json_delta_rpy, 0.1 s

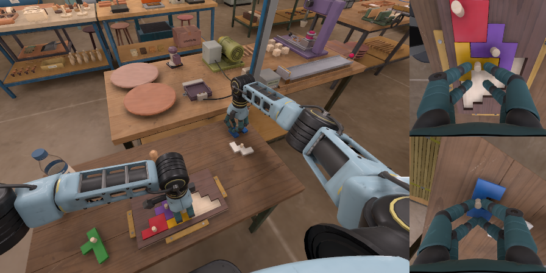R 597 -362 30, 0 0 -100, -87 -49 0, 6, tips 18 -10 130, 19 12 130, -19 5 128, -19 -6 128. L 342 -36 34, 0 0 -100, 100 4 0, 19, tips 19 17 131, 19 -18 131, -19 -18 131, -19 17 131. Base. Camera 127 -30 605, 61 -24 -75, -37 -93 0

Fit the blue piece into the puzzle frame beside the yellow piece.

{"right": {"position": {"x": -0.5, "y": 0.6, "z": 7.3}, "grip": 0.00}, "left": {"position": {"x": 0.2, "y": 0.3, "z": 6.2}, "grip": 0.18, "thumb": {"thumb_x": 0.0, "thumb_y": 2.0, "thumb_z": 0.0}, "index": {"index_x": 0.0, "index_y": -2.2, "index_z": 0.0}, "middle": {"middle_x": 0.0, "middle_y": -1.9, "middle_z": 0.0}, "ring": {"ring_x": 0.0, "ring_y": 2.8, "ring_z": -0.2}}}
